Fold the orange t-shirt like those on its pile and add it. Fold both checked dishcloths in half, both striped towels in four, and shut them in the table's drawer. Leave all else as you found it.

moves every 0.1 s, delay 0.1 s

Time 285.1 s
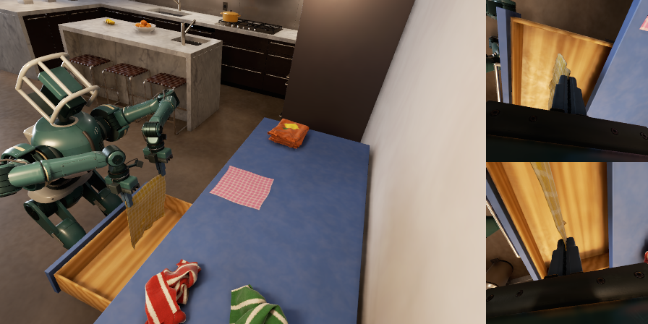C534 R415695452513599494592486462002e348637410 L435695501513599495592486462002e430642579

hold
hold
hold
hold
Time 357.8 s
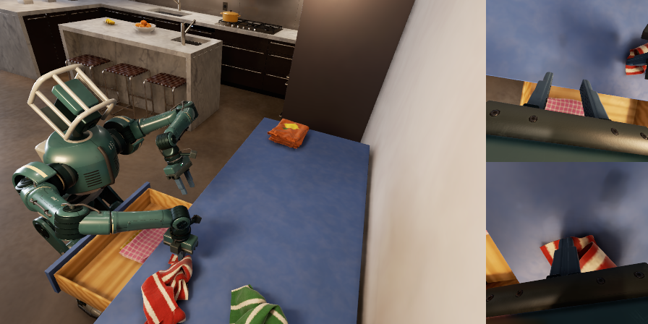C534 R469724417500600500594500465000e398659395 L468690472541588476455497411044e455646559

R493502505500499500500 L495503497502517493500
R493502505500499501500 L495504497502517493497
R493502504500499501500 L494504497503517492500
R492502504 L494504497503517492500
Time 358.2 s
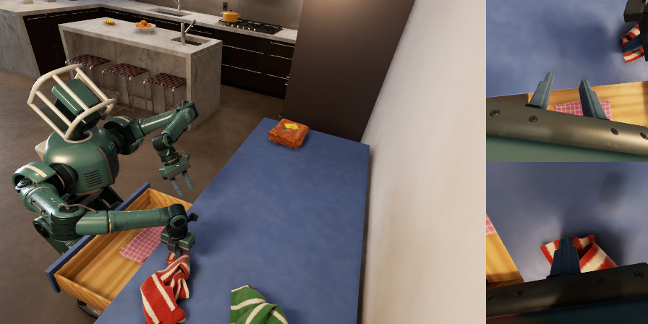C534 R466724419500600500594500466000e396658393 L465691471544584468433507426041e455647562

R492502505500499500500 L494504497502517493500
R493502505 L494505497502517493500
R493502505501498501500 L494505496503517492500
R493502504 L494504496503516490500
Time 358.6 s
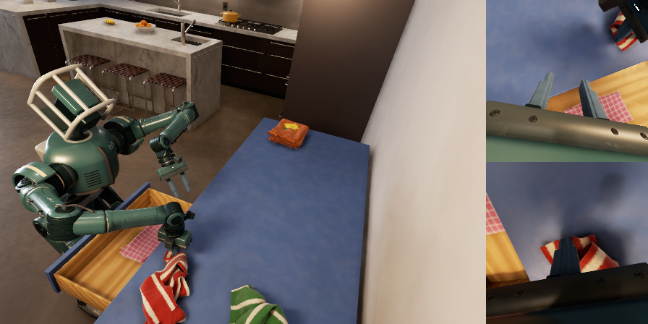C534 R463724421501600500594499467000e394657392 L462693470545580459418519446041e455649565

R493502504 L494504496503514489500
R493502505500499500500 L494505496504514489500e500499501
R493502505 L494506496504514488500e499497499
R493502504500499500500 L494505496503514487500
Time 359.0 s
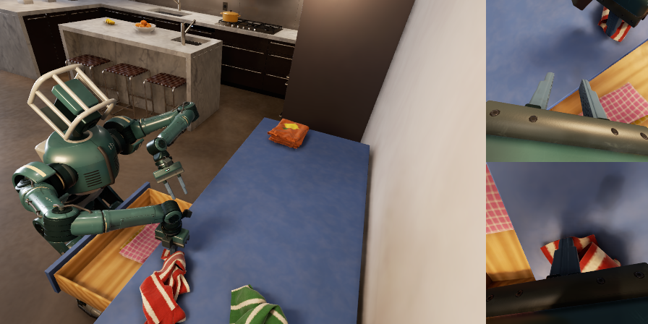C534 R461724423500600500595500469000e393656391 L460695468548574452413535467041e455650566

R493502504 L493506496503514488500
R492502505500499501500 L493507495504514488500
R492502505 L492507495504514488500
R493502505500499501500 L492507494503514488500
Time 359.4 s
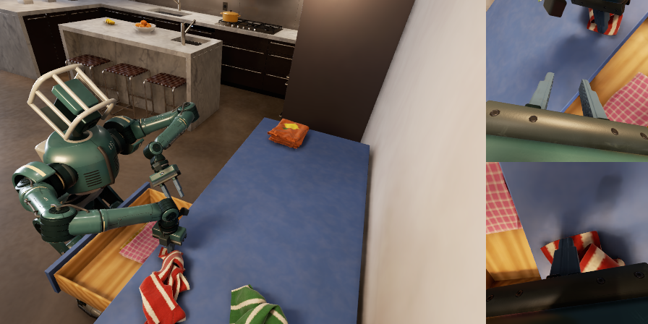C534 R458725425500600500595500470000e392656390 L456698466551566445416554488041e455651566

R493502505 L492508494503514488500
R493502505501499500500 L492508494504514488500
R493502504501499500500 L491508494504513488500
R493502504500499501500 L491508494503513488500e501501496
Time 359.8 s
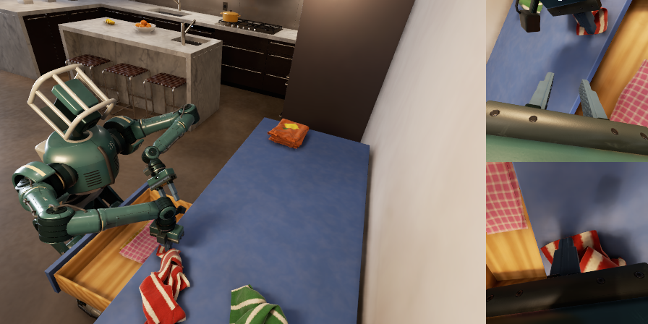C534 R455725427501600500596499471000e391655389 L453701464550559437428569508041e456652565

R493502505500499501500e498496500 L491509494503514488500
R493502505500499500500 L491508494503513488500
R493502504500499500500 L491508494503512490500
R494502503 L492508494503511490500
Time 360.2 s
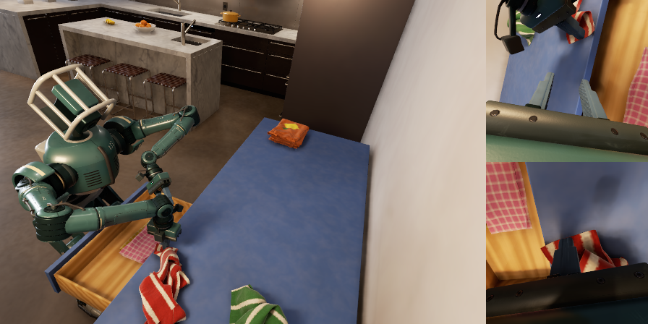C534 R452725429501600500596499473000e390654389 L448705461547553430445580523041e457654563

R494502504500499501500 L492508495503510491500
R495502504 L492507495503510492500
R495501503 L493506495502509492500
R495501503501499500500 L494506496502508493500
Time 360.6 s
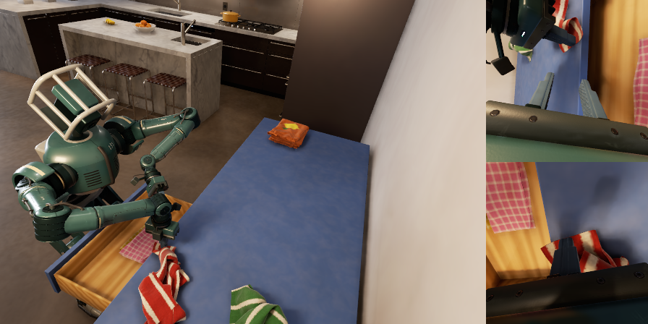C534 R450725430500600499596500474000e389653388 L445708459543550424461586534041e458655561

R496502502 L495505497502507494500
R497502502 L495504497501506495500
R497501502 L496504497501505496500
R497501502500499501500 L497504497501504496500e501498496
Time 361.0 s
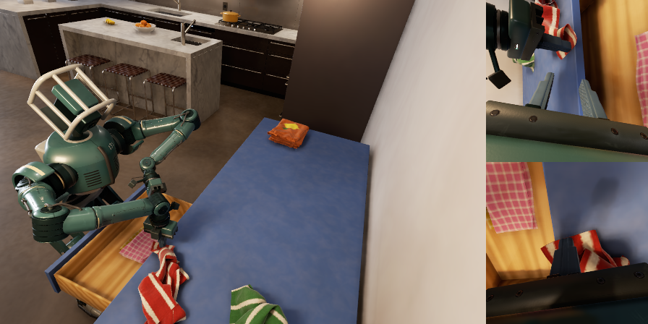C534 R449725431501600500597499475000e389653388 L442711458539547421473588539041e458657560

hold
L500500500500501499500
hold
hold
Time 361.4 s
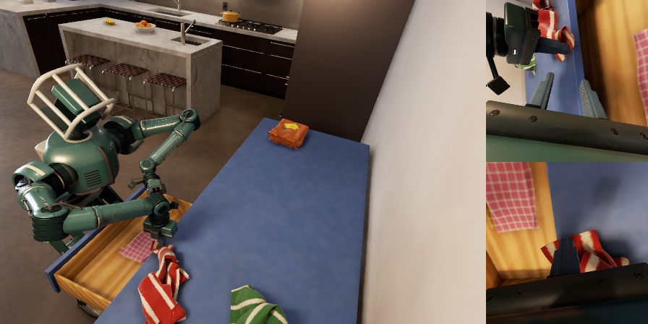C534 R449725431500600500597500475000e389653388 L442711457538546420477589540041e459657559

hold
hold
L500500500
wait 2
R499493500500500500510 L499501498501500500497
R499484499500500500515 L499502495502501500495
R499475499 L498503491502501500500
R498469498500500500515 L498504489503502500500
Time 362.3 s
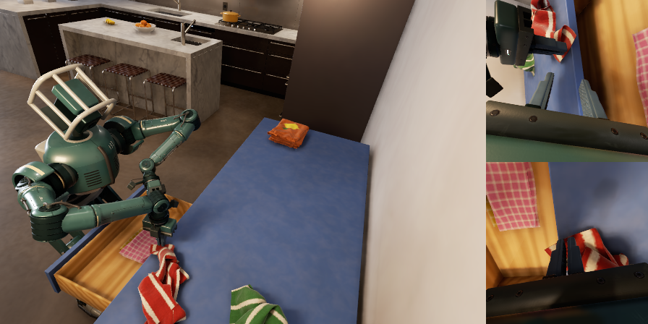C534 R448721431500600500597500475009e388652388 L442712456538548421477588542041e459656558

R497467496501499498500 L498505488503502500500
R495467495501497497506 L498505487503502500500
R492468492501495496500 L498505486
R490469488502494494507e475490488 L498504486
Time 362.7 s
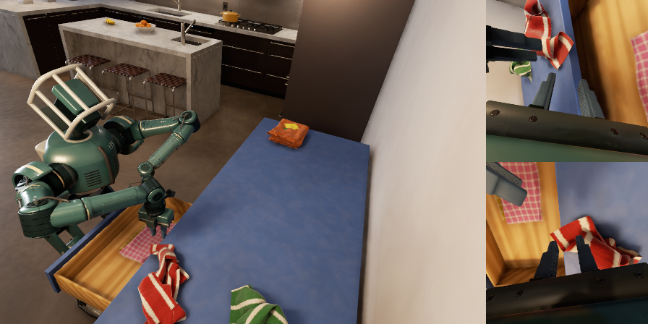C534 R447707430502600501597498477030e383647386 L440714451536551422478586546036e459655551

R486471484502494493500 L498505486
R482472481502494494506 L498505486500500500497e500502483
R479474478502494494500 L498505486e500501483
R476477475502494494505 L498505487
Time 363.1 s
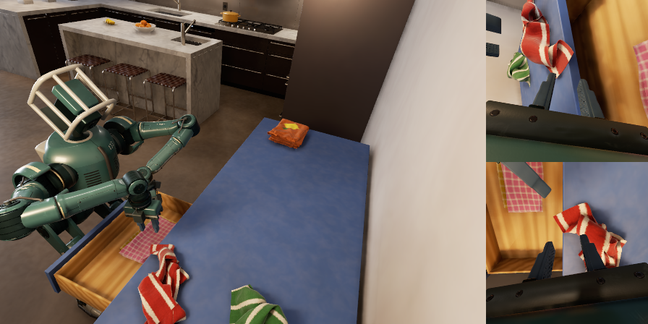C534 R440694423512599504598489486043e370644380 L439716445536551422479586547033e459656544

R475480474502495495500 L498505488
R477484475502496495500 L498504489
R481488479501496496500 L499503491
R485492484501497498500 L499502493
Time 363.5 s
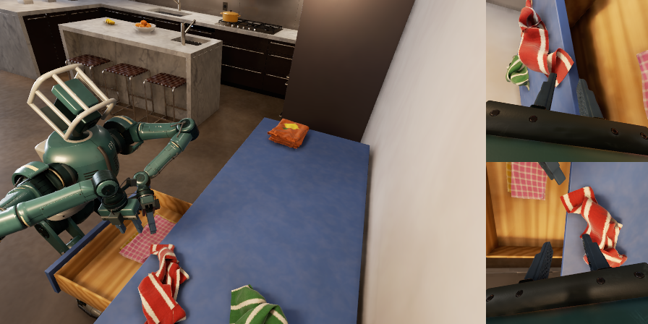C534 R429685413520598508598480493048e353648373 L438718439536551422479586547033e458658538

R492497492
R498499498500500500503
R500500500
hold
